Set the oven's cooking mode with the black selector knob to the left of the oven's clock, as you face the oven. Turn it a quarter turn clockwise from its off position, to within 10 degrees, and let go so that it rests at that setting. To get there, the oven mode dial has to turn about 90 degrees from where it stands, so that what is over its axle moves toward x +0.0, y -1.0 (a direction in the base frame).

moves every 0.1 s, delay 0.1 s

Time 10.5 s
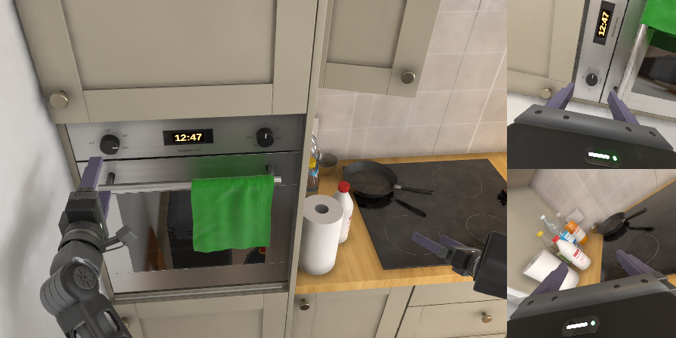C539 R628741476453529584584543532110e655664357 L426646426491500600500600500076e485696316

hold
hold
hold
hold
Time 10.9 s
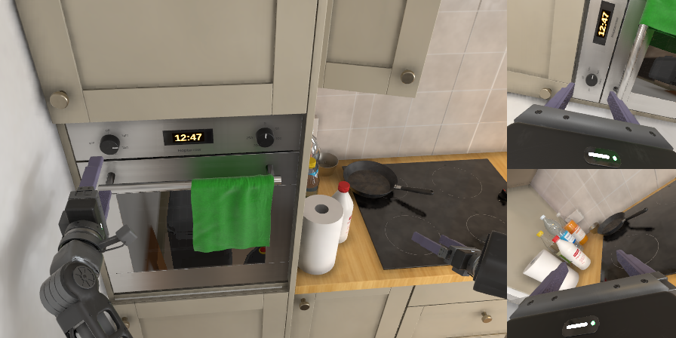C539 R628741476453529584584543532110e655664357 L426646426492500600500600500076e485695316

hold
hold
hold
hold
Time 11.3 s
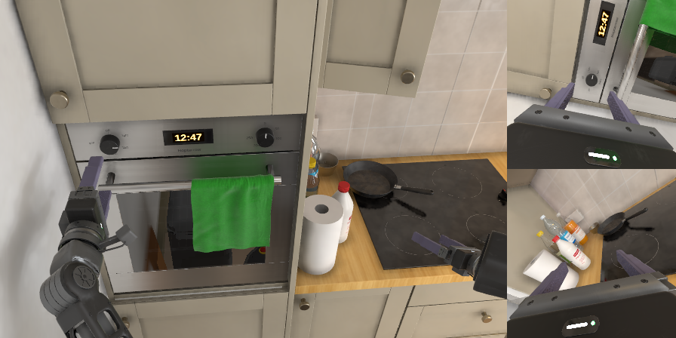C539 R628741476453529584584543532110e655664357 L426646426492500600500600500076e485695316

done
